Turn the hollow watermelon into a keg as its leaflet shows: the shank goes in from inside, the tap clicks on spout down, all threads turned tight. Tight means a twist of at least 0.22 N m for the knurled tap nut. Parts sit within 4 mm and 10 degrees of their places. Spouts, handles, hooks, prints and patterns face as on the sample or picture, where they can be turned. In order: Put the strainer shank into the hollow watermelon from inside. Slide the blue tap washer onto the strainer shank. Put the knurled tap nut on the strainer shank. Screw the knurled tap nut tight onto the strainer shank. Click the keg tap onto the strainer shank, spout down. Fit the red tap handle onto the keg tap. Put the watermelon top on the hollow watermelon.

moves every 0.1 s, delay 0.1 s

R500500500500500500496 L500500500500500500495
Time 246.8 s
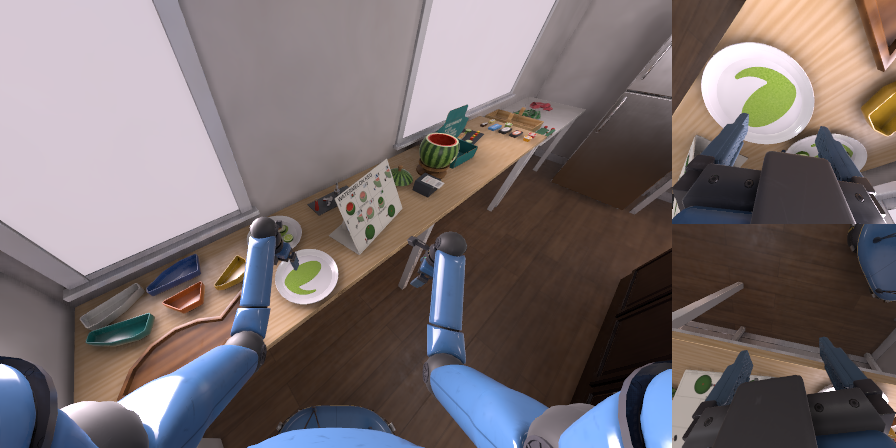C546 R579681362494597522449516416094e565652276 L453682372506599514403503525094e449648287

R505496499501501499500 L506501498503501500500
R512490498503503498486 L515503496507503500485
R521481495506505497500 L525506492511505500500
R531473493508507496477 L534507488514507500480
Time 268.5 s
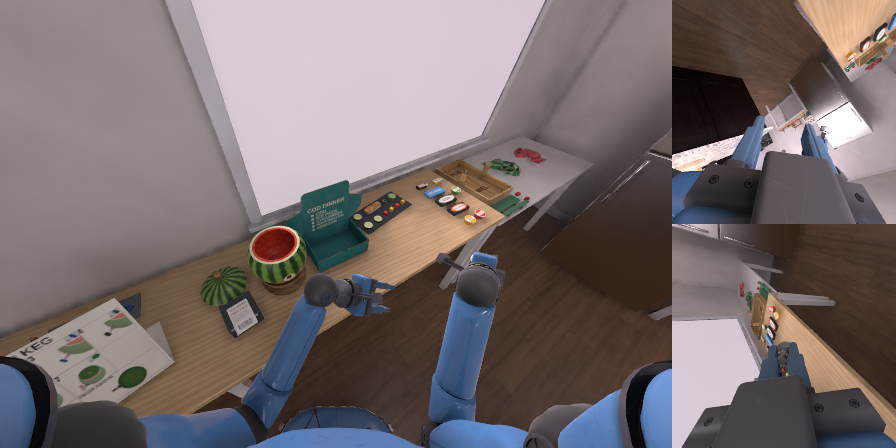C546 R608638342559553562489581442015e558659248 L541653325580557518525440576052e456658255

R468527507498483495500 L508505520495513501500
R466527507499483496500 L510509525494516501500
R465528507499483496500 L513515530494518501500
R465529507499483496500 L515520532494517501500
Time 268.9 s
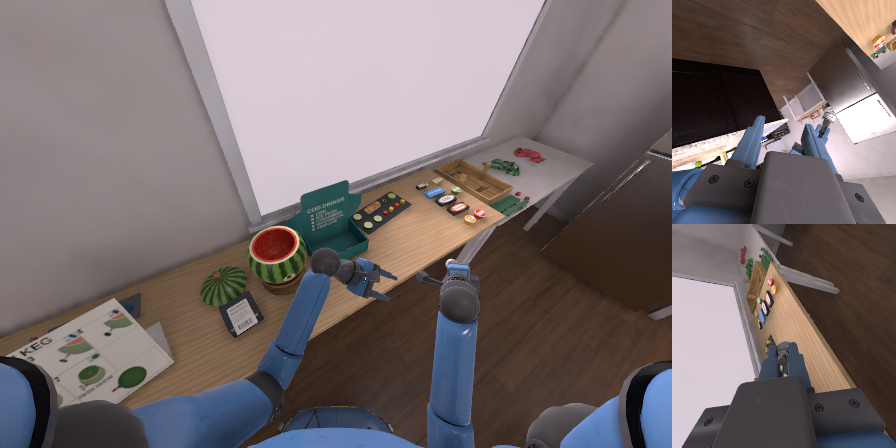C546 R596648345548551571507579439015e555659234 L543655333581559502538445574052e463654271

R466529506500484497500 L515523531494514501500
R468526505501485498500 L514524529495512502500
R468524504501485498500 L512522525496509503500
R468524503502486498500 L509520522496507503500
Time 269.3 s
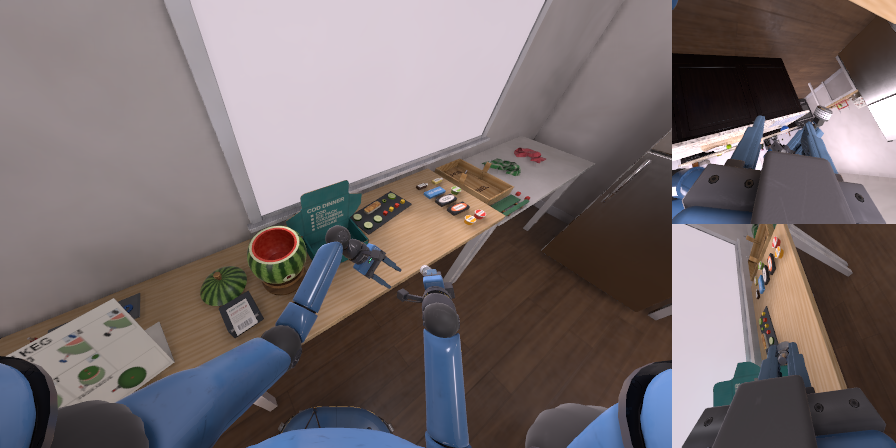C546 R579662348530549582528578443015e554657224 L551665348577558474558453566052e471642291

R469524502502487498500 L507519520497506504500
R474519502502489498500 L504515519498505505500
R481514502501492499500 L502513516500504505500
R491508501 L499510513502504505500
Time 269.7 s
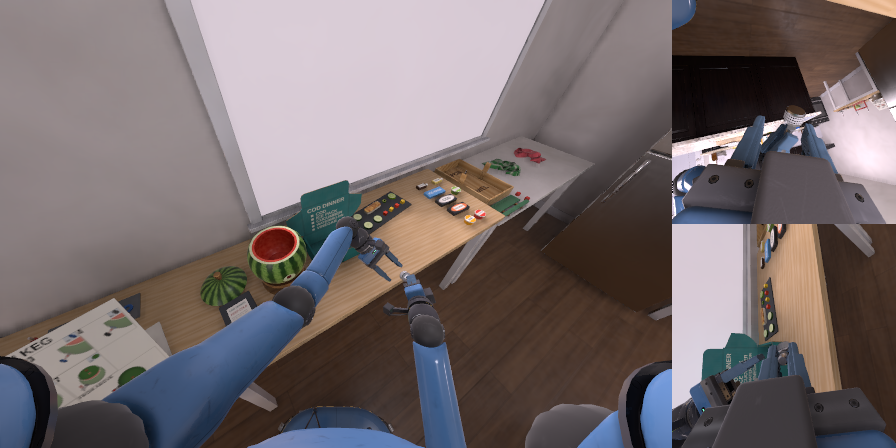C546 R567672350516546587540578451015e556656219 L554672357571560464566458562052e479625308

R497502500 L497506509504504504500
L498503505
hold
L499500499500500501500
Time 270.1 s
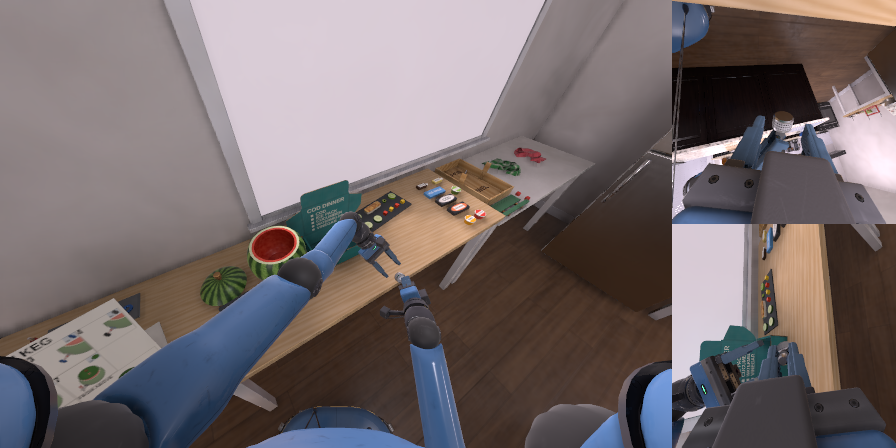C546 R563675350512546588543578454015e556656218 L553676362566565462572460557052e482612315

L499500499
R499499501501500501500 L500498501
R490499504503499503500 L496492507502499501500
R479498507505499505500 L490484513504499503500
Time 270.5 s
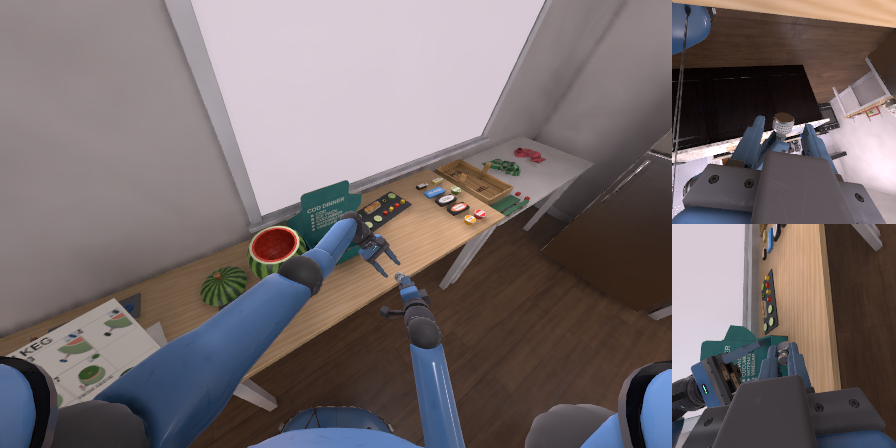C546 R563675350512546588542578454015e556656219 L553676362565566462573461557052e483611316

R465496511507498508500 L480476520506499506500
R454495514510497512500 L471470524507498509500
R449495515510496514500 L465474522508496510500
R451495514509495513500 L464482516508496509500
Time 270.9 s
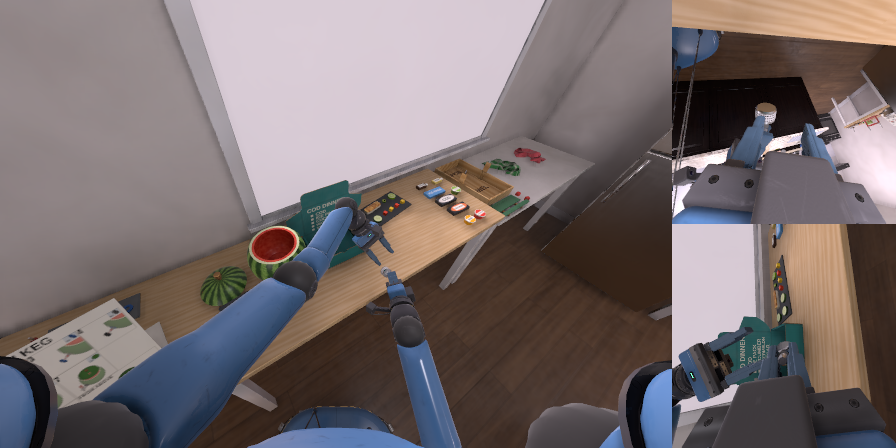C546 R549673355504536593533587464015e560657222 L545666370560574470575463555052e479616315

R461496511507495511500 L472491508506498507500
R473497507505496509500 L481498502504499505500
R487498502503498505500 L477505497504498505500
R497499500 L470511492504498507500
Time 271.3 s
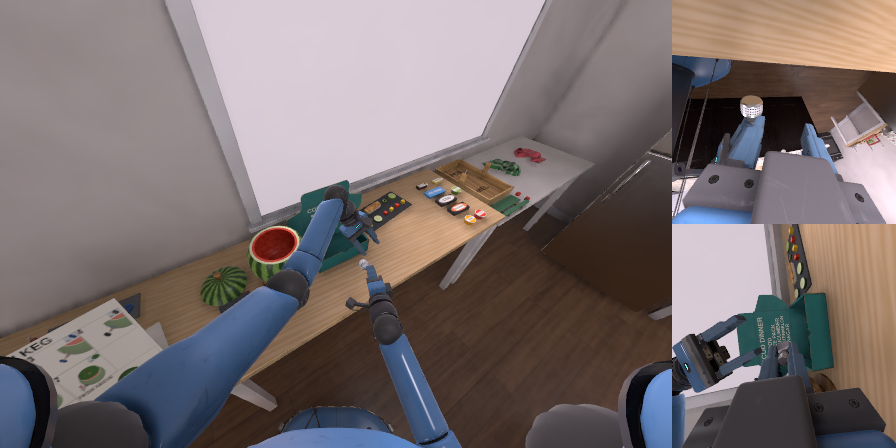C546 R532672360493526596519595476015e561658227 L533661375552583480576466555052e475622312

L472513489503499507500
L479513489502500506500
L489509494
hold
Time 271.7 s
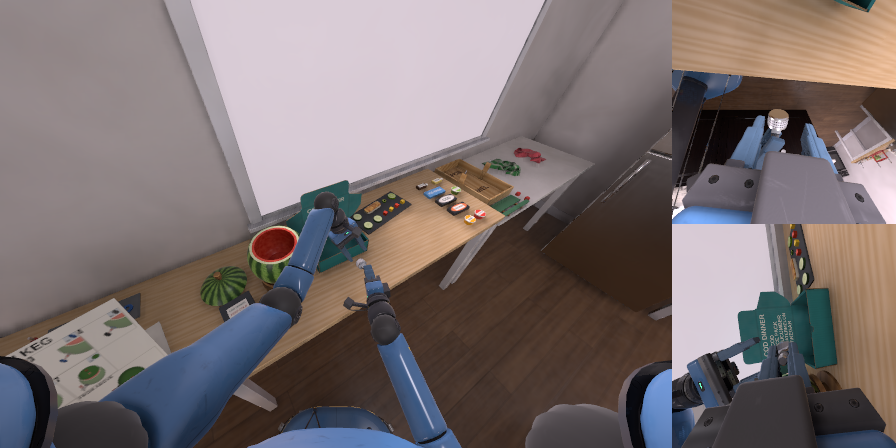C546 R531672360492525597518596477015e561658228 L521666371544589485578470555052e470631306

hold
hold
L500499499
hold
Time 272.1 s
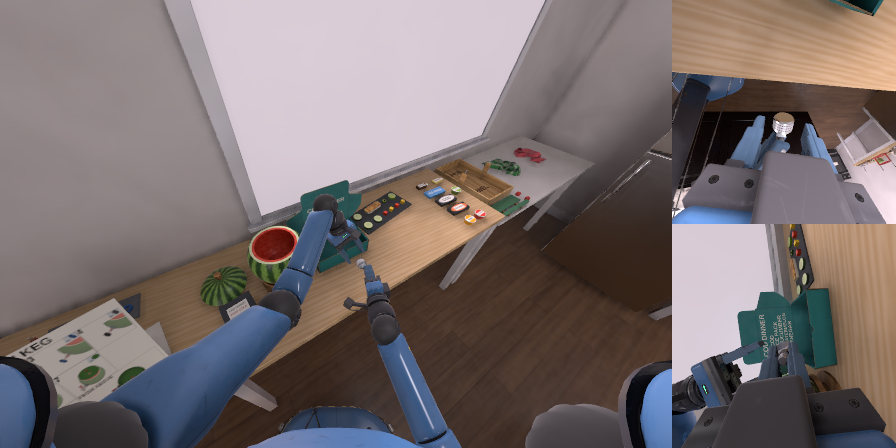C546 R531672360492525597518596477015e561658228 L520667371543589485578471555052e469631305

hold
R500499499
hold
R500499500
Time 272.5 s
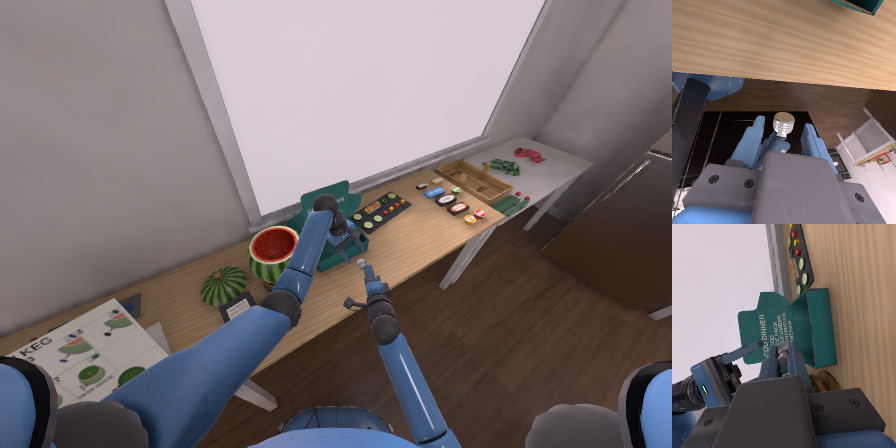C546 R531671360492525597518596477015e561658228 L520667371543589485578471555052e470632305

hold
hold
L503505499
L506510498501499499500
